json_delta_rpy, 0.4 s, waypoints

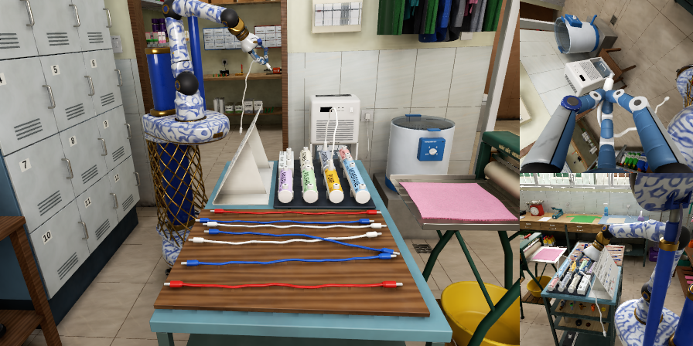R 334 259 1218, 14 65 -75, -60 -54 -59, 1, tips 0 -9 148, 5 3 146, -8 6 148. Base. Camera 1577 -953 1345, -68 63 -37, 69 72 -4

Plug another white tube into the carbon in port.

{"arm": {"position": {"x": -0.3, "y": -0.1, "z": 0.2}, "rotation": {"roll": -0.1, "pitch": -0.1, "yaw": 0.1}, "grip": 0.00, "thumb": {"thumb_x": 0.0, "thumb_y": 8.7, "thumb_z": -4.1}, "index": {"index_x": -6.6, "index_y": -4.3, "index_z": -3.6}, "middle": {"middle_x": 10.1, "middle_y": -7.4, "middle_z": -5.9}}, "base": {"forward": 0.2, "left": 11.3, "turn_left": -1.9}}
